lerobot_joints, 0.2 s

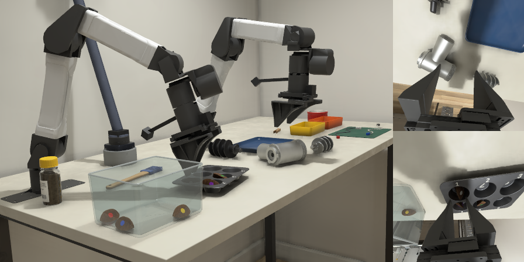R joints 33 14 105 43 96 16, 369 -109 48, 32 8 -95, -28 96 -1, 31. L joints 1 28 73 82 89 2, 398 292 109, -6 -1 -100, -1 100 -1, 75. Camera 1039 -888 301, -63 76 -16, 77 63 -5
{"right_j1.pos": 32.7, "right_j2.pos": 14.2, "right_j3.pos": 104.9, "right_j4.pos": 42.9, "right_j5.pos": 96.0, "right_j6.pos": 15.6, "right_grip.pos": 41, "left_j1.pos": 0.9, "left_j2.pos": 28.0, "left_j3.pos": 72.9, "left_j4.pos": 82.4, "left_j5.pos": 89.4, "left_j6.pos": 1.7, "left_grip.pos": 100}

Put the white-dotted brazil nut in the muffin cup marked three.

{"right_j1.pos": 33.0, "right_j2.pos": 15.5, "right_j3.pos": 107.2, "right_j4.pos": 40.0, "right_j5.pos": 96.0, "right_j6.pos": 15.6, "right_grip.pos": 41, "left_j1.pos": 0.9, "left_j2.pos": 28.0, "left_j3.pos": 72.9, "left_j4.pos": 82.4, "left_j5.pos": 89.4, "left_j6.pos": 1.7, "left_grip.pos": 100}
